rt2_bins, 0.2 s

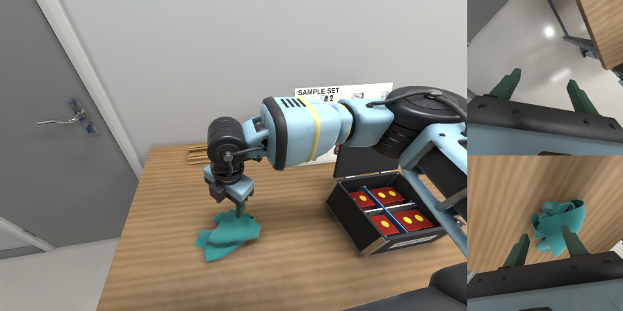R 439 -51 96, 0 -1 -100, -77 -63 0, 60. L 398 422 178, 0 0 -100, -76 -65 0, 85. Base. Head -11 41. Camera 195 -16 482, 74 -14 -66, -19 -98 0

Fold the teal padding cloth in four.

0 129 128 123 129 128 139 147 128 128 128 128 128 128 59 128 128 128 128 128
